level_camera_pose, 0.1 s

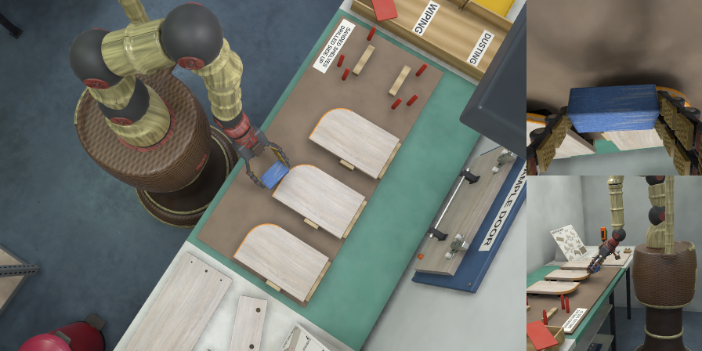R 25 1321 256, 45 77 -45, 71 -1 70, 89. Base. Camera 1417, 0 98 18, 100 0 0
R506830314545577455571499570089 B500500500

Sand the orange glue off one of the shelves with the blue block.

R496832301545577454572500570075
